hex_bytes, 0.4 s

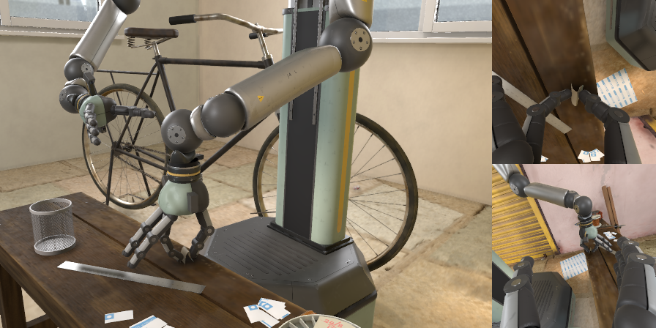R -284 167 952, 73 14 -67, -68 17 -71, 126, tips 0 -75 145, 23 74 147, 0 74 147, -23 74 147. L -109 372 711, -1 100 0, 89 1 46, 10, tips 0 16 145, 23 -103 129, 0 -11 147, -23 -103 129. Camera 392, 1 27 96, 100 -2 0

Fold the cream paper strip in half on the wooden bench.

8008008008008008000008008008008008008008008008008008008008057E87EE800800800FFF8007C480380080080080084B7FA800800800
